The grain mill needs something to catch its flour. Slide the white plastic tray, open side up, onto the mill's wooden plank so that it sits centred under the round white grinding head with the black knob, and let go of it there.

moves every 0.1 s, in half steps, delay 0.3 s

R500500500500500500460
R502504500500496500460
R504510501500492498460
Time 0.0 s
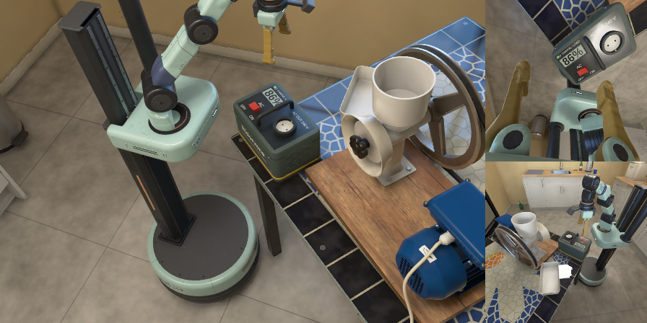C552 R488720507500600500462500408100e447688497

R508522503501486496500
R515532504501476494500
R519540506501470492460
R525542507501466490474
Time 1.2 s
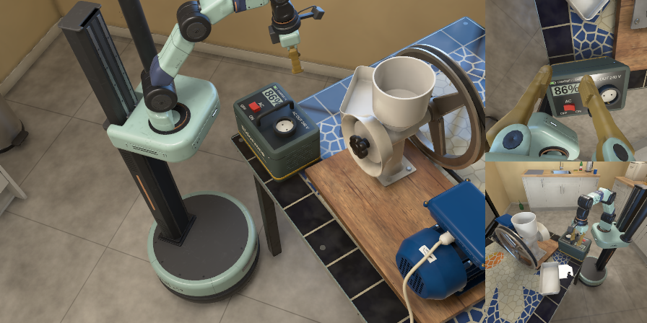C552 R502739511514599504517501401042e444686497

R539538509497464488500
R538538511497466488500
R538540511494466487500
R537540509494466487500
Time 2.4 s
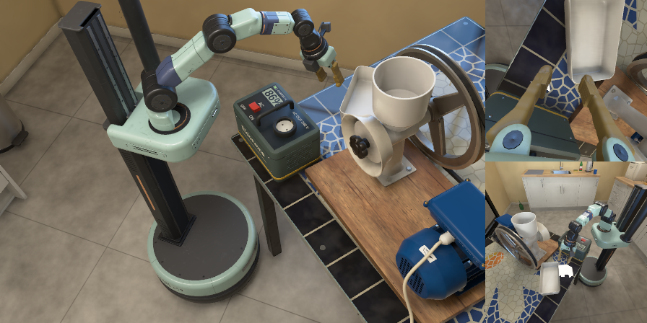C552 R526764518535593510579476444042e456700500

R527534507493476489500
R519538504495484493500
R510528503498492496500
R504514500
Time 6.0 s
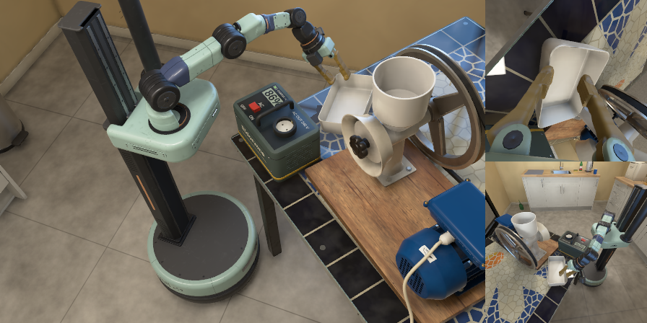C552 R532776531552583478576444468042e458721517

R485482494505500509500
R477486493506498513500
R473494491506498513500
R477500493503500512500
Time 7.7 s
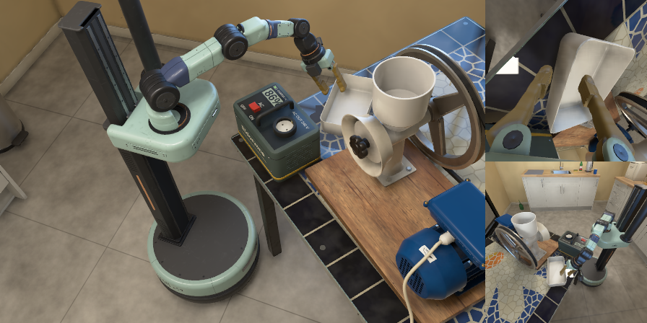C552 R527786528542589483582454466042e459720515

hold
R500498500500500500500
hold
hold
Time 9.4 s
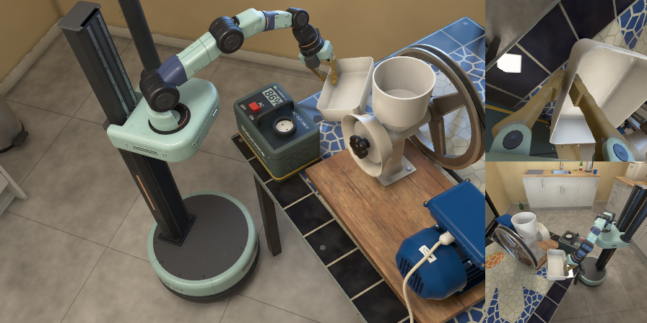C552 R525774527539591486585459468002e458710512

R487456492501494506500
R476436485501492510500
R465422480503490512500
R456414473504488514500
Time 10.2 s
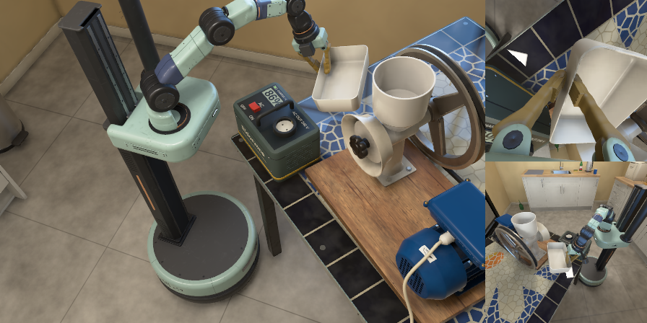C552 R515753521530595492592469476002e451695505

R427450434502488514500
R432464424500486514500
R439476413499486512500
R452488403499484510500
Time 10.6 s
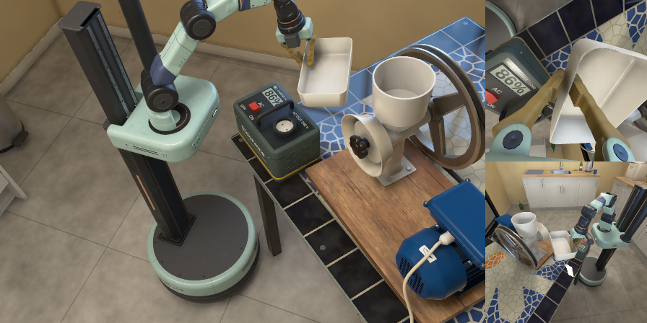C552 R501739510521598497596479484002e440684497

R463496398497482508500
R477504394497480506500
R486512391497480504500
R494516390497478504500
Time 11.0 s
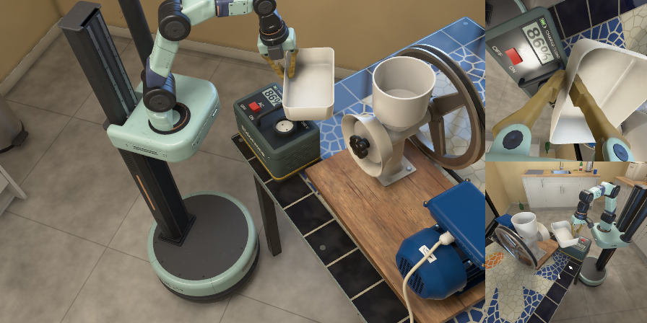C552 R492736493515599500599485494002e432679489

R501520391496478502500
R507524392496478500500
R509528394496478500500
R513534396498478500500
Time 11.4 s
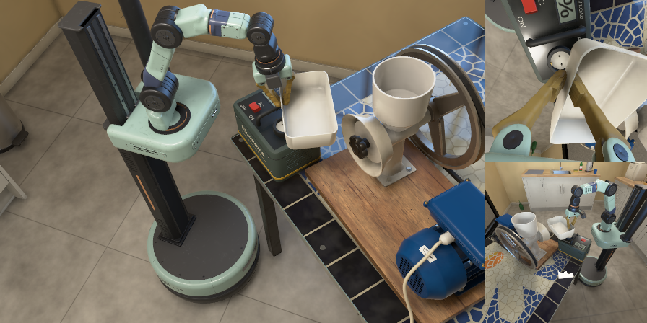C552 R489739468511599502599488511002e434680482

R518542399498478498500
R519560411496480499500
R519576427496480499500
R518588449498482498500
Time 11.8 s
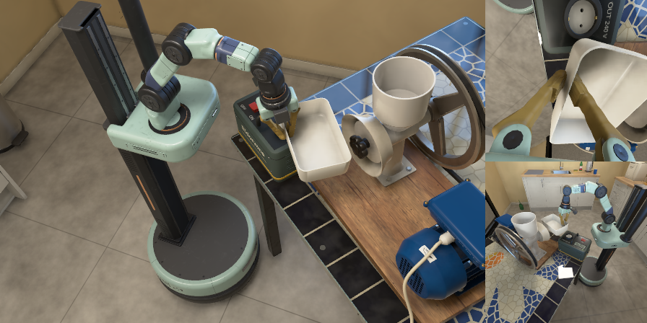C552 R491745450511599504596489525002e442688471

R516594468498486498500
R512590486498490498500
R512580499498492500500
R511568505498492500500
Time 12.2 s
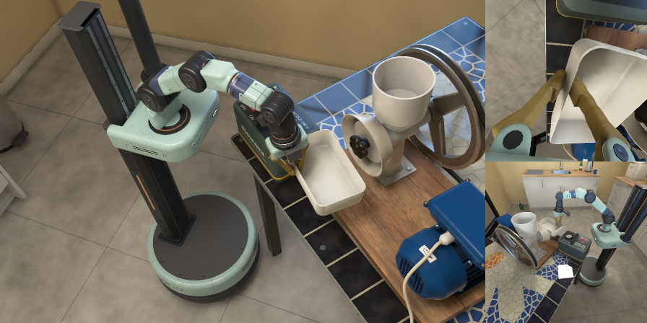C552 R495763436511599505591488539002e448698463

R513556508
R518544514500496498500
R525534521500496498500
R531518526
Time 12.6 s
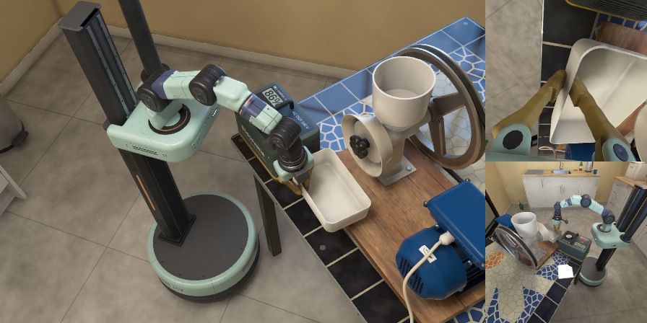C552 R497777436510599504589489544002e452704461

R536506530
R538500532
R538500530
R531500522
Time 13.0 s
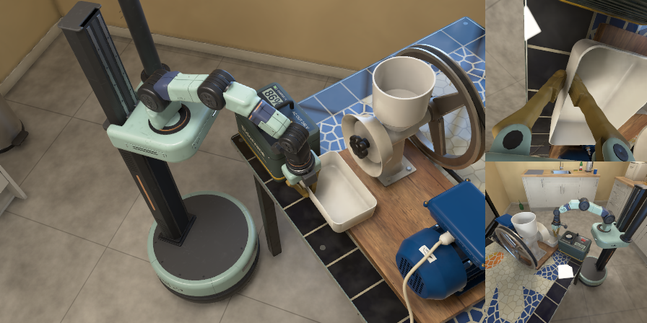C552 R503783441510599504588489546002e456709463

R522500515500498500500
R511500509
hold
hold
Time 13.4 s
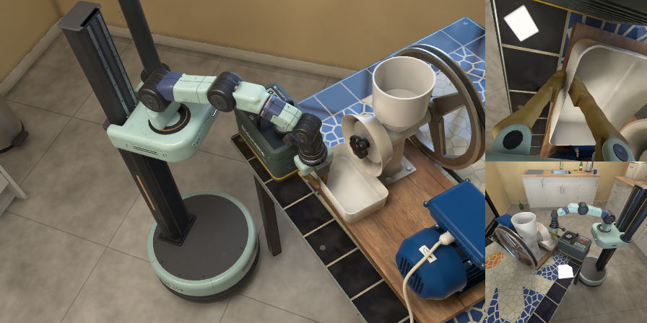C552 R510783447510599504588489546002e459715466

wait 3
R500500498
hold
R502500498
hold
hold
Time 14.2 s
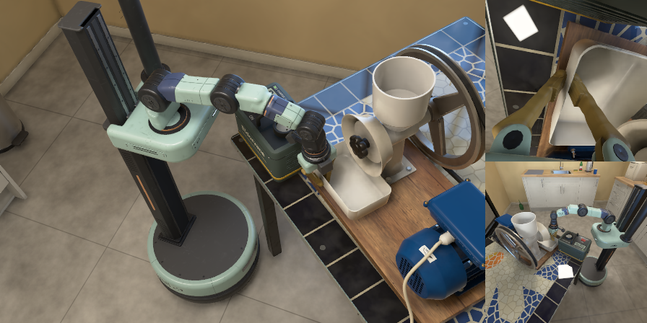C552 R511783447510599504588489546002e460716466

R500500500502500500536
hold
hold
R500502500500500500500
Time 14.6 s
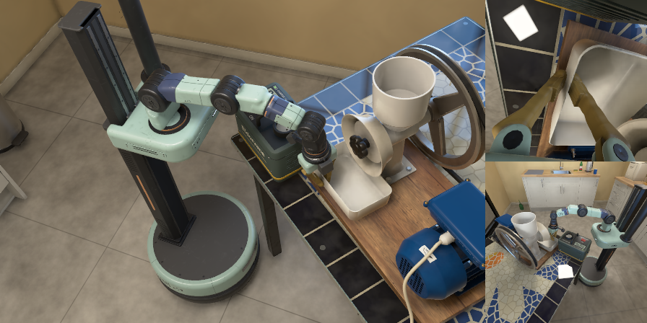C552 R511783447510599505588489546002e460716466

hold
hold
R498494500
R496476499
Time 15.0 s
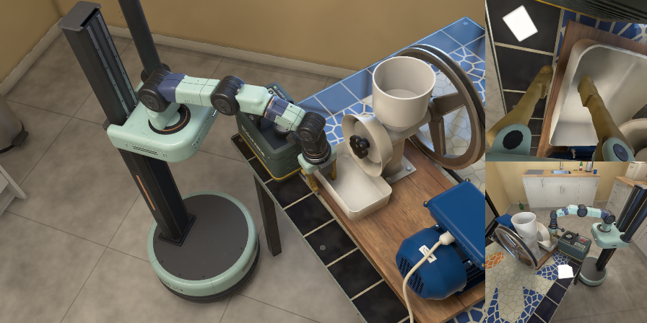C552 R511783447510599505588489546042e460716466

R494454497
R489430493
R485414492
R476408489
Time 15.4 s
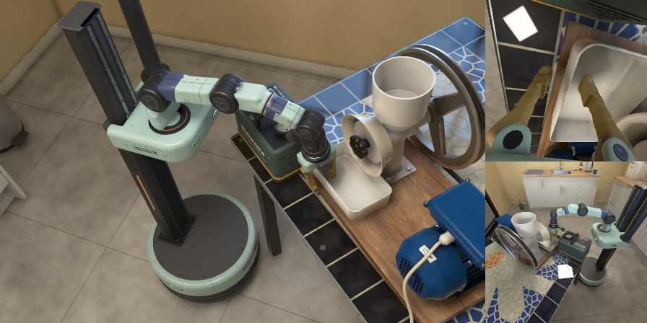C552 R510778446510599505588489546042e459714466

R472412485
R472430485
R476450489
R487474494
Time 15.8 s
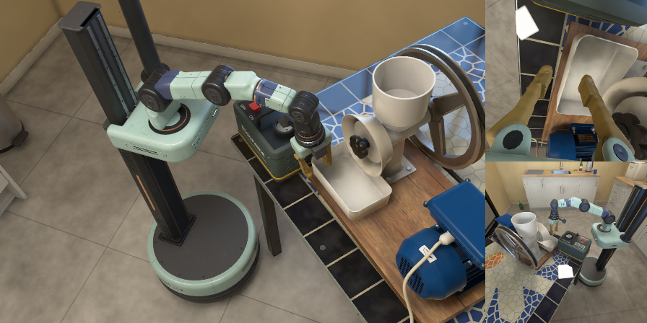C552 R506760444511599505588488546042e455706465

hold
hold
hold
R498500500
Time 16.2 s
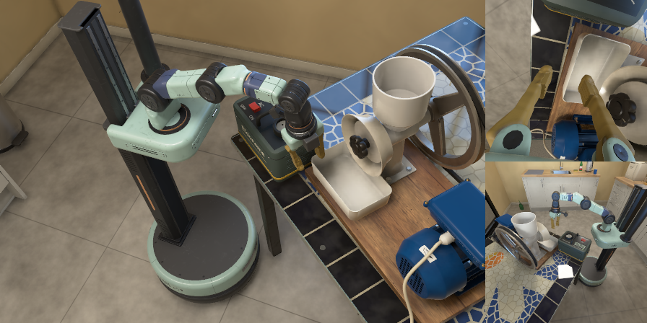C552 R503753442510599505588489546042e454704465

hold
hold
hold
hold
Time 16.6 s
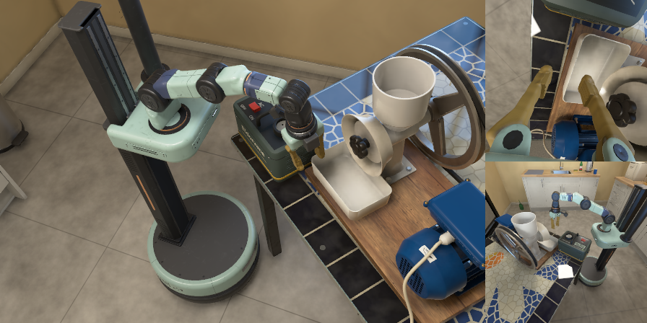C552 R503753442510599505588489546042e454704465

hold
hold
hold
hold
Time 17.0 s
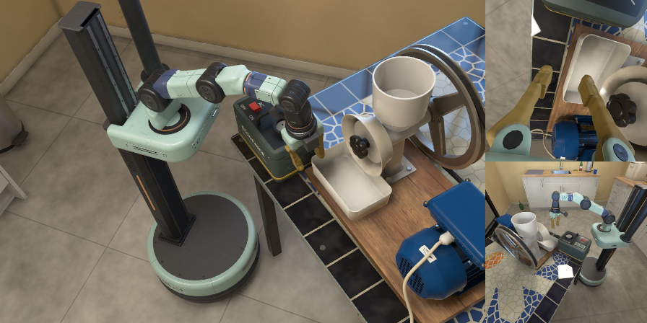C552 R503753442510599505588489546042e454704465

hold
hold
hold
hold
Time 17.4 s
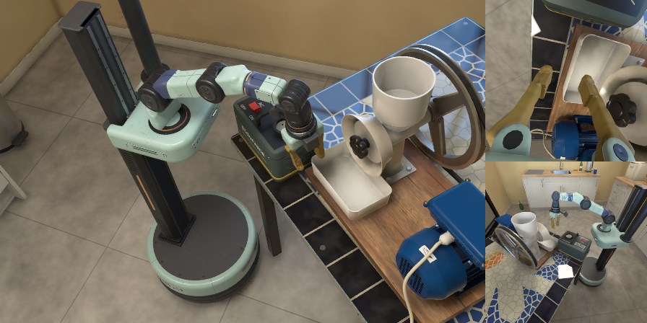C552 R503753442510599505588489546042e454704465

done
